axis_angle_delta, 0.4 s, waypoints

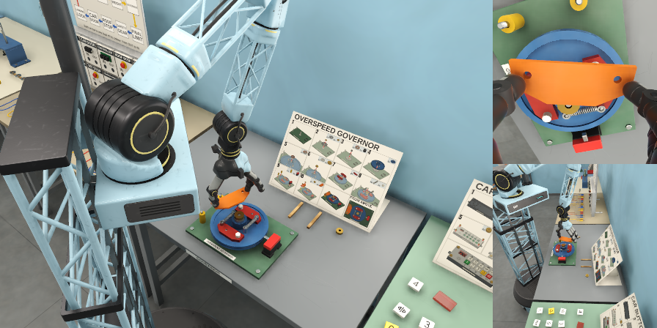R 311 248 141, 0 0 -100, 94 35 0, 103, tips 0 -64 176, 30 99 175, 0 62 178, -30 99 175. Base. Camera 132 -741 1151, 17 73 -66, 97 -22 0

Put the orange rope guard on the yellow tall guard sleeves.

position: -5.8 4.2 -2.7; rotation: -0.01 0.00 1.00 17.4; gripper: 8.8; thumb: 0.0 2.9 -0.2; index: 0.0 0.0 0.0; middle: 0.0 -4.4 -0.6; ring: 0.0 0.0 0.0
base: 0.0 0.0 0.0
